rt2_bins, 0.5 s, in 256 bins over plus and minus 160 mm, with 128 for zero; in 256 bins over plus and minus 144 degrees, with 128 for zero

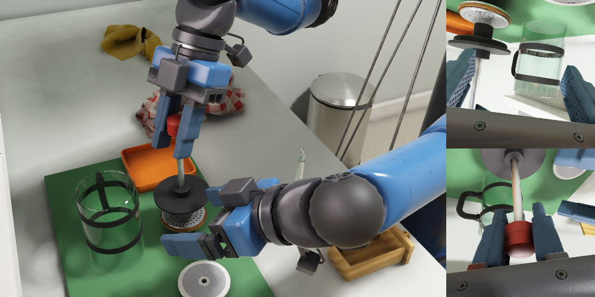R 599 116 177, 36 21 -91, -51 86 0, 27. L 597 193 105, 49 -69 -53, 82 57 0, 94. Base. Camera 746 624 579, -31 -72 -62, -92 39 1

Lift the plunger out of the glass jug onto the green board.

0 128 128 121 128 128 128 135 107 105 117 131 130 128 1 128 128 128
